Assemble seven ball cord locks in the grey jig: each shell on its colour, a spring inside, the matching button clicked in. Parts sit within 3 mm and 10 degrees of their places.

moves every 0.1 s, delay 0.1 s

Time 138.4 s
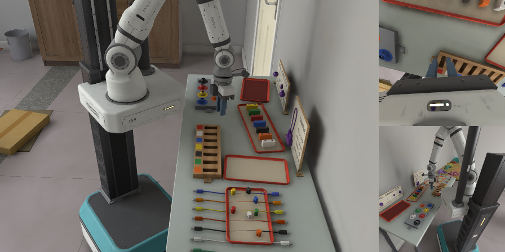C534 R529691555500600501538501407021e491549557

R505501442499493500500
R504500442499493500500
R503500441499493500500
R502501441499493500500
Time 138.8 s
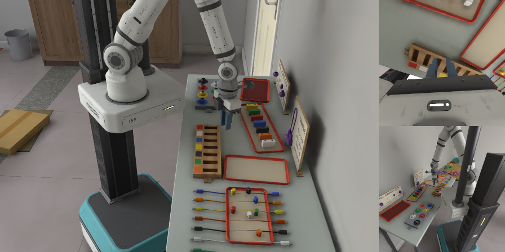C534 R531691531500600501547501412021e491551544

R502501442499493500500
R502501442500493500500
R502501442500493500500
R502501441499493500500
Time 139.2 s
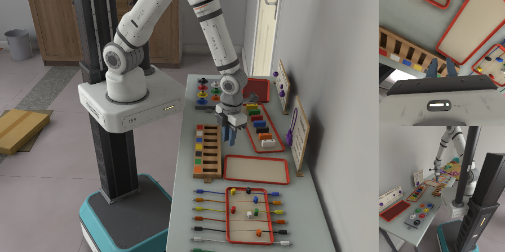C534 R532691507500600501555501417021e491555530

R502500442499493500500
R502501443499493500500
R502504444500493500500
R502507449500493500500
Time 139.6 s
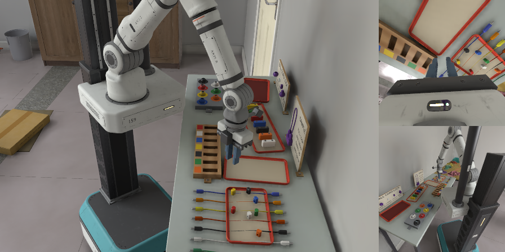C534 R533691483500600500564500423021e491562518

R501513467499495500500
R500517486499497500500
R500512497
hold
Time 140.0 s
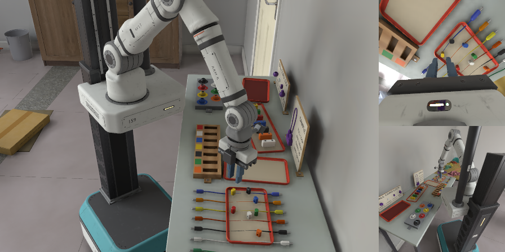C534 R534697471500600501569501427021e492568512

R500500500
hold
hold
hold
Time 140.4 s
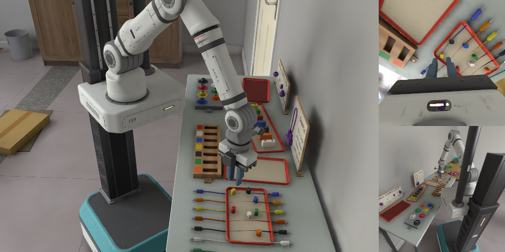C534 R534697471500600500569500427021e492568512

R500506500
R500513500500502500500
R499518500500503500500
R499518500
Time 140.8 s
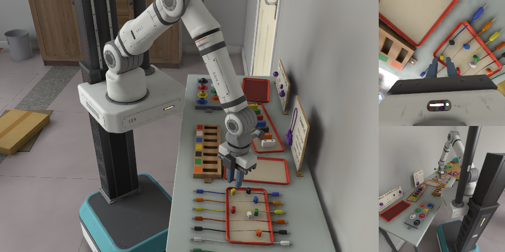C534 R534702470500600500567500426021e494570510

R499515500
R500512500500501500500
hold
R500502500
